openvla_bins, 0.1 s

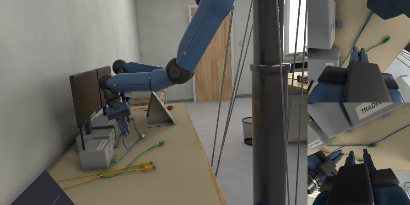R -132 50 1175, 14 99 -6, 28 2 96, 29. L -122 125 1070, 32 93 20, 95 -32 -2, 10. Base. Camera 411, -9 -98 -20

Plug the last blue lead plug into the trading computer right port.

131 127 129 125 132 130 118 129 127 131 127 125 125 0 128 128 128
